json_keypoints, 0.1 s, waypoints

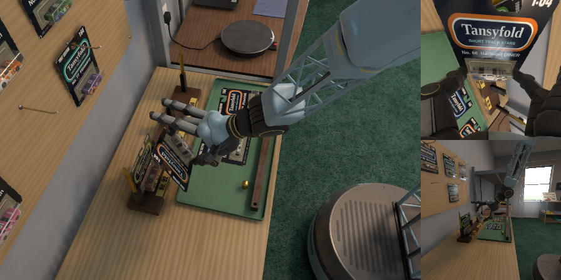R 838 76 956, 74 -7 -67, 62 -31 72, 87, tips 0 -58 176, 30 126 155, 0 53 178, -30 126 156. Base. Camera 682 560 1700, 10 -56 -82, -99 -15 -2
{"arm": {"points": [749.8, 83.8, 1036.4, 805.1, 92.3, 917.5, 871.8, 59.1, 994.3], "thumb": [0.0, -57.7, 176.1], "index": [30.3, 126.1, 155.5], "middle": [0.0, 52.6, 178.4], "ring": [-30.3, 126.1, 155.6]}, "base": [0.0, 0.0, 0.000]}

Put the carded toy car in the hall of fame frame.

{"arm": {"points": [755.0, 69.2, 1038.4, 819.8, 81.2, 928.0, 871.8, 41.1, 992.6], "thumb": [0.0, -49.3, 175.3], "index": [30.3, 126.1, 155.4], "middle": [0.0, 40.7, 177.7], "ring": [-30.3, 125.7, 156.0]}, "base": [-0.3, 0.0, 0.000]}
